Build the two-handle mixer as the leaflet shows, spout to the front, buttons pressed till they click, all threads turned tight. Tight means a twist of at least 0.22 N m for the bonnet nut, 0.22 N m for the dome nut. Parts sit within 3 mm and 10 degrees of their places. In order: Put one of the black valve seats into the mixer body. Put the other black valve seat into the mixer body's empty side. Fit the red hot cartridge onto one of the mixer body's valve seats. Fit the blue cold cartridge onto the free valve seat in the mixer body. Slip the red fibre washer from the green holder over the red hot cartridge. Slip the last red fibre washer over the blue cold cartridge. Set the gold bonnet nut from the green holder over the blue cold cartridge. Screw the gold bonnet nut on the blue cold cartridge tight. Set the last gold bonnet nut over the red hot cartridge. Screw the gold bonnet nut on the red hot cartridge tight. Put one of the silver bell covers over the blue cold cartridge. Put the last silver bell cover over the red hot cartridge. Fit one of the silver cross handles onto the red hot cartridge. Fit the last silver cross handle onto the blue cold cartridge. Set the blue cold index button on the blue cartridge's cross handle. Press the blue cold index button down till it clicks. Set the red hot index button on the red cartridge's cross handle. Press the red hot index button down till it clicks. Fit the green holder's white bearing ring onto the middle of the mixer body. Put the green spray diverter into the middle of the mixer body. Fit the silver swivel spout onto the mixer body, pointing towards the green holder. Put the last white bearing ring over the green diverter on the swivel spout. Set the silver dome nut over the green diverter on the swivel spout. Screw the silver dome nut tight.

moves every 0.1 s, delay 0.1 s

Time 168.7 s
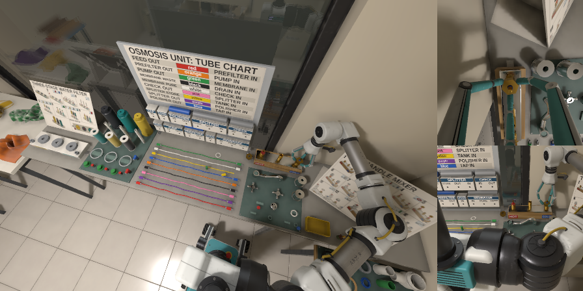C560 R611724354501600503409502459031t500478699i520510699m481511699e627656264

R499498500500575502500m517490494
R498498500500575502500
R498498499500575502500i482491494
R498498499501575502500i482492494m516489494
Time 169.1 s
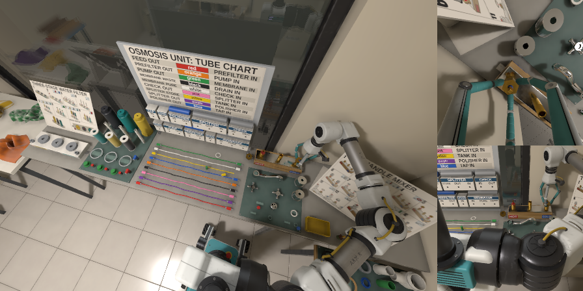C560 R611724354500600502405500530031t500478699i520510699m482511699e626657264

R499498499501571501500e500499500
R499498499501552501500
Rt500509498i486494496m513492496
R499498500500513500500t500503499i495498499m504497499
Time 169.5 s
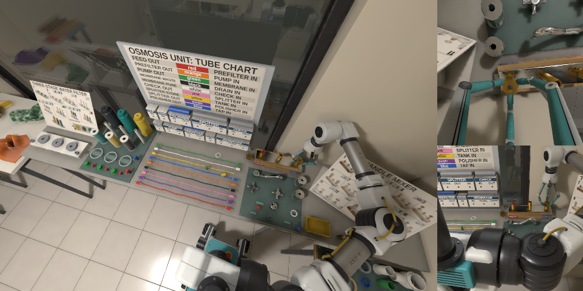C560 R611724354501600503450498587031t500478699i519511699m481511699e627657264

R499498500500504500500t500499500i501500500m499500500
R498498500500496500500t500498500i501500500m499500500
R498499499500485500500t500498500i501501500m498501500
R499499499500467499500t500498500i501502500m498501500
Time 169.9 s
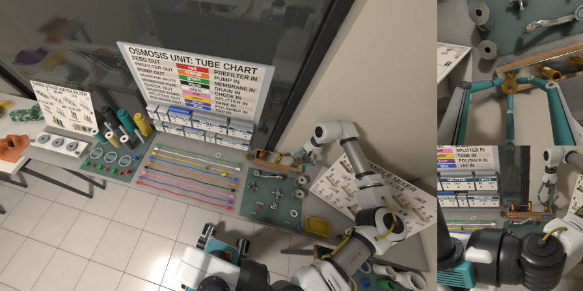C560 R611724354501600503451498587035t500476699i521511700m480512700e627657264

R499499499500449499500t500496500i504503500m495503500
R499499499500437498500
R498499499499431498500
R498499499499429498500
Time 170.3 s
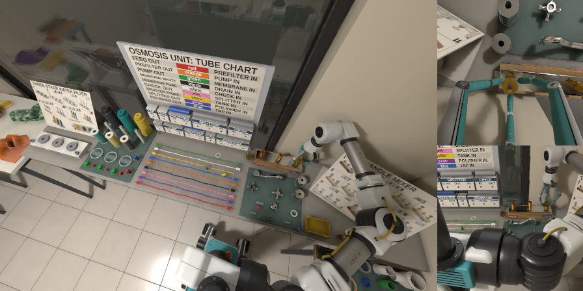C560 R611724354500600503408499540044t500472699i525514700m475515700e627657264

R498499500499429498500
R499498500500429498500t500499501
R499498499500429498500
R499498499500429498500
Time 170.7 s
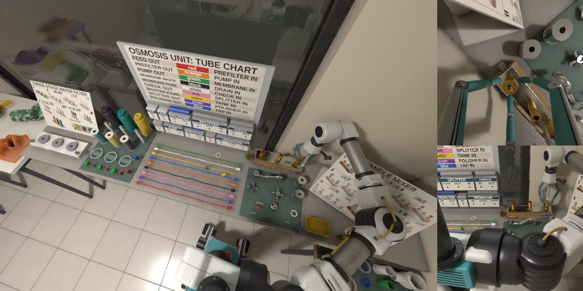C560 R611724354500600502407501463045t500471700i525514700m475515700e627657264

R498499499500432498500t500503500i497499500m503498500
R499499499500450498500t500506500i495498500m508495500
R499499499500471499500t500506500i495497500m505497500
Rt500506500i495497500m505497500
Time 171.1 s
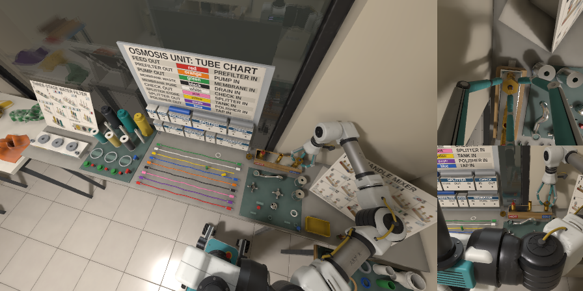C560 R611724354501600503446503416035t500476700i521512700m480512700e627657264

R499498499500502500500t500506500i495497500m501500500
R499498499500524501500t500504499i495497499m506497498e500498501
R498499499500547501500t500509497i489494496m513492495
R498499499500564501500t500512495i484492494m518489493
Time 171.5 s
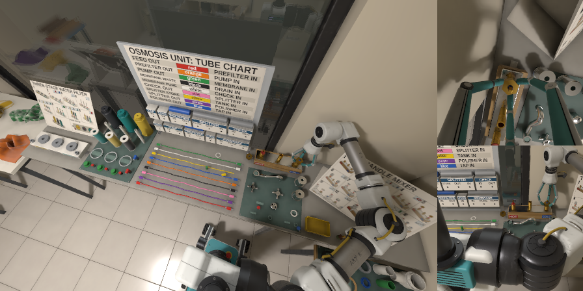C560 R611724354500600503438502422033t500478700i520511700m480512700e627656264

R498498499501572501500t500510496i487494495m514491495
R499498499501574502500i488494496m513492496
R499498499501575502500t500509498
R499498500501575502500
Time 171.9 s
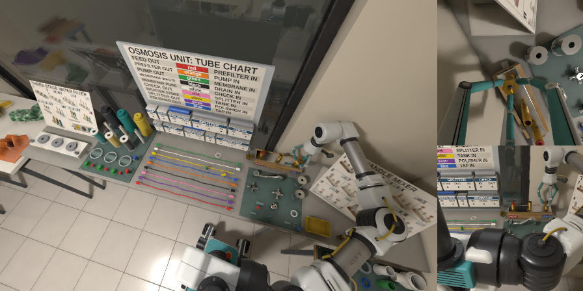C560 R611724353501600503401501489031t500478699i519511699m481511699e627656263

R498498500500575502500
R498498500500575502500
R498498499500571502500e499499502
R498498499501552501500
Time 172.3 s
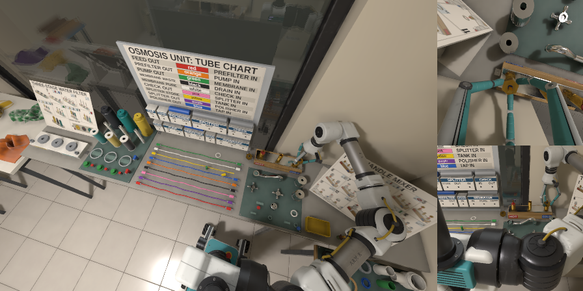C560 R611724353500600502425499566031t500478699i520511699m481511700e626657264

hold
Ri487495496m512491496
R499497500500503500500
hold
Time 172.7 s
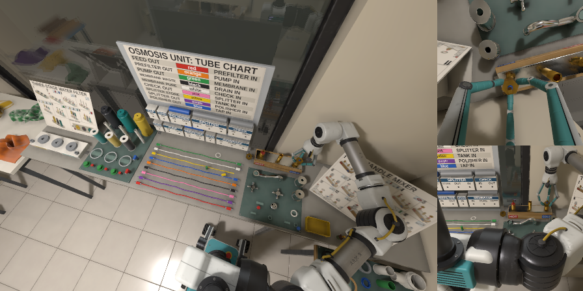C560 R611724353501600503452498588031t500478699i519511699m481511700e626656264

hold
hold
R499498499500501500500t500505499i493497498m506496498
Rt500500499i499500500m500500501
R498498499500495500500t500499500i501501500m499500500
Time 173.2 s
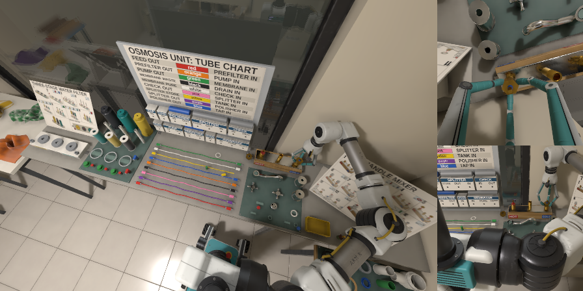C560 R611724353501600502453498588033t500478699i520511700m480511700e626656264

R498498499500485500500t500498500i501501500m499501500
R498498499500467499500t500498500i502501499m498501499
R499499499500449499500t500497500i502501500m498501500
R499499499500437498500t500496500i504502500m496502500
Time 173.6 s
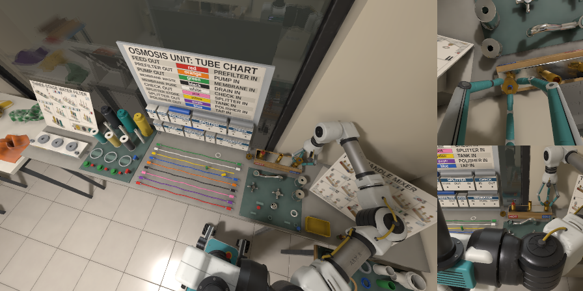C560 R611723353500600502436499577037t500475699i521512699m479512700e626656264

R499499499500431498500
R499499499500430498500
R498499499500429498500t500499500
R499499500499429498500
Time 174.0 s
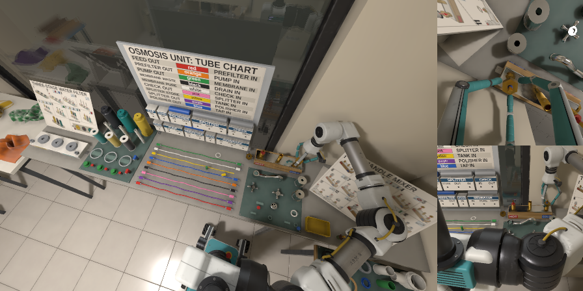C560 R611723353500600503400500502044t500472699i525514700m475514700e627657264

R499499500499429498500
R499499500499429498500
R498498499500432498500t500502500i497499500m503498499
R498498499500450498500t500508500i493496500m505497499
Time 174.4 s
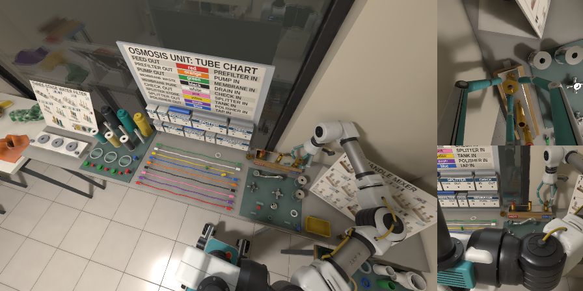C560 R611724354500600502422502437044t500471699i525514700m475514700e626657264

R498498499500471499500t500510500i496498500m505497500
Rt500504500i496497500m504498500
R499499499500501500500t500498500i499500500m500501500
R498499499501524501500t500505499i492496498m506497498e501498498
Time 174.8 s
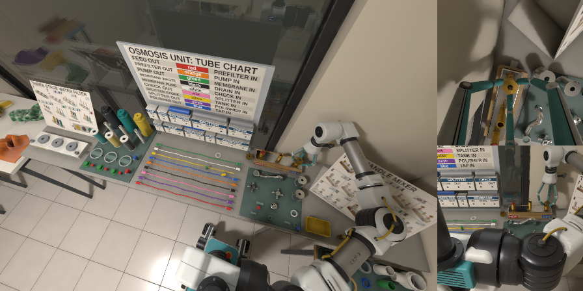C560 R611723354501600502448502415034t500477700i520512700m479512700e626657264

R499499499501547501500t500511497i486492496m512493496
R499499499501564501500
R498498499500572502500i487493496
R498498500500574502500m511493496
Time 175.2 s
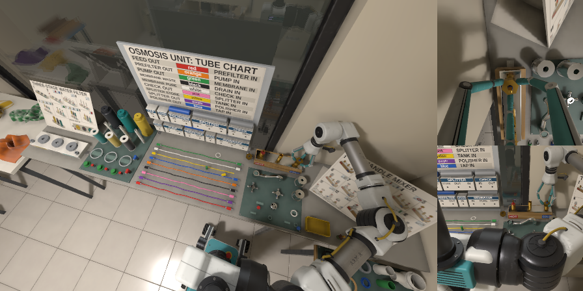C560 R611724354501600503409502459032t500478699i519511700m481512699e627656264

R498498500501575502500
R498498500501575502500
R498498499501575502500
R499498499501575502500
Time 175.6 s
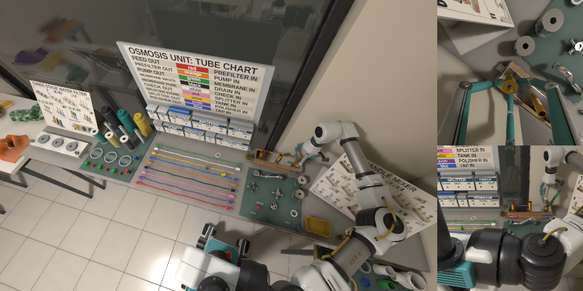C560 R611724354501600503408499540032t500478699i519511700m481512699e626657264

R499498499500571502500
R499498500500552501500
Rt500507498i490495497m508494497
R498498500500513500500t500502499i497498499m503498499
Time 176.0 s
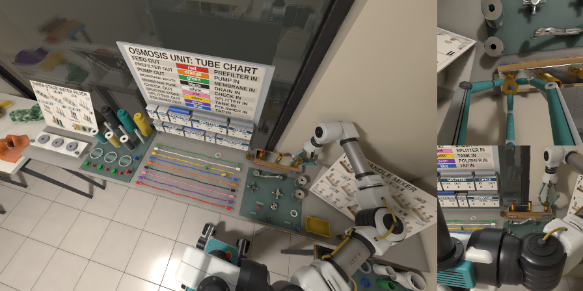C560 R611724354501600502450499587032t500478699i519511700m481512699e626657264

R498498500501504500500t500499500i501500500m499500500
R498498499501496500500t500499500i501501500m499501500
R499499499500485500500t500499500i501501500m498501500
R499499499500466499500t500498500i502502500m498501500e500498501
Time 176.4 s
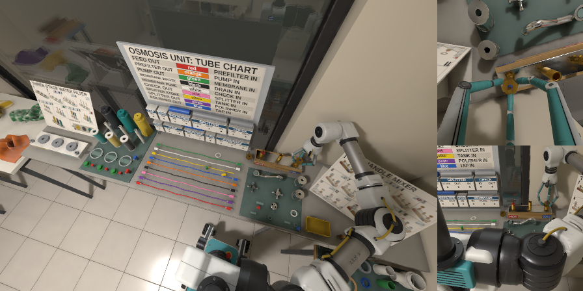C560 R611724354501600503451498587035t500476699i521511700m480512699e627657264

R499499499499449498500t500496500i504503500m496502500
R499499499500437498500t500496500
R499499499500432498500
R499499499500430498500
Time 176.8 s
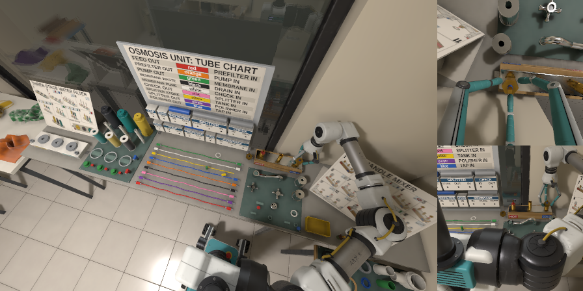C560 R611724353501600503413499549044t500472699i525514700m476514699e627657264

R498499500499429498500
R498498499499429498500
R498498499499429498500
R499498499500429498500
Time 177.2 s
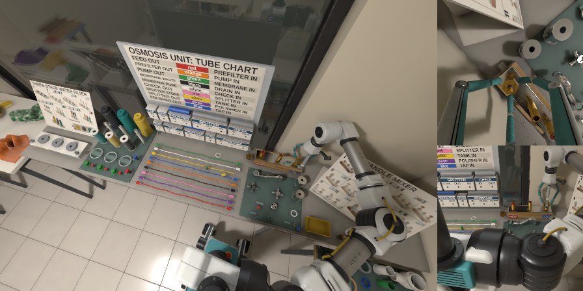C560 R611724354501600502404501472045t500472699i525514700m475515699e627657264

R499499499500432498500
R499499499500451499500
R499499500500472499500
hold
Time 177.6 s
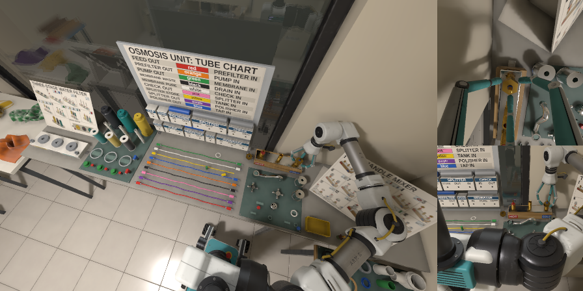C560 R611724353500600503445502417045t500472699i525514700m475515699e627657264

Rt500502500i497498499m502499500
Rt500508500i495497499m506496500
Rt500510500i495497500m508495500
Rt500504500i496498500m503498500
